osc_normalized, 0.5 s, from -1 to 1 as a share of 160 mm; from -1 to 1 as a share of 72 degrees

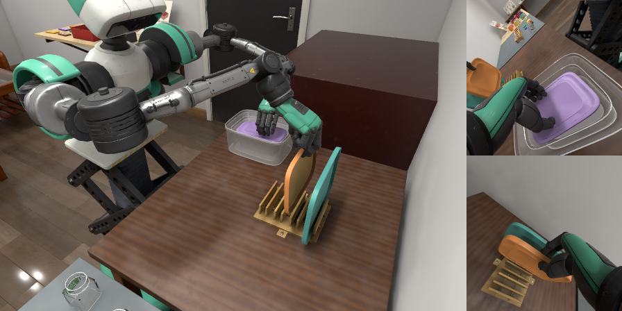R 593 45 1019, 3 0 -100, 100 0 3, 0, tips 14 40 124, 23 54 125, 6 53 124, -10 43 56, -22 42 51. L 387 300 896, 2 0 -100, 2 100 0, 50, tips 15 -15 124, 21 -79 125, 4 -79 125, -12 -80 122, -28 -82 110. Base. Camera 740 -557 1427, -40 71 -58, 87 49 0

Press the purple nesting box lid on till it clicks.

[0.000, 0.000, 0.000, 0.000, 0.000, 0.000, 1.00, 0.000, 0.000, 0.000, 0.000, 0.000, 0.000, 0.000, 0.000, 0.000, 0.000, 0.000, 0.000, 0.000, 0.000, 0.000, 0.002, -0.039, -0.004, 0.000, 0.003, -0.017, -0.04, 0.000, 0.000, 0.000, 0.006, 0.001, -0.001, 0.000, 0.000, 0.000, 0.000, 0.000, 0.000, 0.000, 0.000, 0.000, 0.000, 0.000, 0.000]
